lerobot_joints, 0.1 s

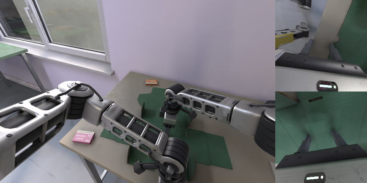R joints 74 4 -98 53 -98 73 -39, 521 -21 15, 0 0 -100, -100 0 0, 70. L joints 72 9 -108 106 -112 76 11, 281 -26 13, -3 0 -100, 100 -1 -3, 54. Torso joints 422. Base. Camera 121 22 528, 76 20 -62, 25 -97 0
{"right_j1.pos": 73.6, "right_j2.pos": 3.9, "right_j3.pos": -98.0, "right_j4.pos": 52.7, "right_j5.pos": -97.6, "right_j6.pos": 72.9, "right_j7.pos": -39.0, "right_grip.pos": 63, "left_j1.pos": 71.7, "left_j2.pos": 8.8, "left_j3.pos": -107.6, "left_j4.pos": 105.6, "left_j5.pos": -111.8, "left_j6.pos": 75.8, "left_j7.pos": 11.5, "left_grip.pos": 49, "t1.pos": 422.4, "forward.pos": 0.0, "left.pos": 0.0, "turn_left.pos": 0.0}

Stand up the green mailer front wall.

{"right_j1.pos": 72.8, "right_j2.pos": 3.5, "right_j3.pos": -98.3, "right_j4.pos": 51.4, "right_j5.pos": -97.7, "right_j6.pos": 72.2, "right_j7.pos": -39.7, "right_grip.pos": 64, "left_j1.pos": 72.0, "left_j2.pos": 9.0, "left_j3.pos": -107.2, "left_j4.pos": 104.1, "left_j5.pos": -111.0, "left_j6.pos": 75.6, "left_j7.pos": 9.8, "left_grip.pos": 50, "t1.pos": 421.3, "forward.pos": 0.1, "left.pos": 0.1, "turn_left.pos": 0.0}
